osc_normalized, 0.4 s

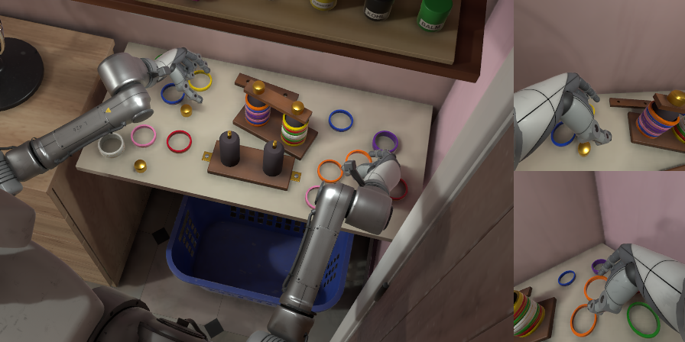R 707 -333 71, 40 57 -72, 80 -59 -3, 38, tips 12 11 134, 16 83 135, 7 47 77, -11 43 68. L 720 79 86, 19 -62 -76, -95 -32 2, 45, tips 12 -8 134, 16 -93 136, 7 -47 80, -11 -44 71. Base. Camera 13 -385 1287, 41 18 -89, 44 -90 2

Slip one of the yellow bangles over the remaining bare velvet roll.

[-0.142, 0.302, 0.476, -0.005, 0.002, -0.133, 0.34, 0.000, 0.000, 0.000, 0.000, 0.000, 0.000, 0.000, 0.000, 0.000, 0.000, 0.000, 0.000, 0.256, 0.223, -0.241, -0.078, -0.017, 0.232, 0.13, 0.000, 0.000, 0.000, 0.000, 0.000, 0.000, 0.000, 0.000, 0.000, 0.000, 0.000, 0.000, 0.000, 0.000, 0.000]
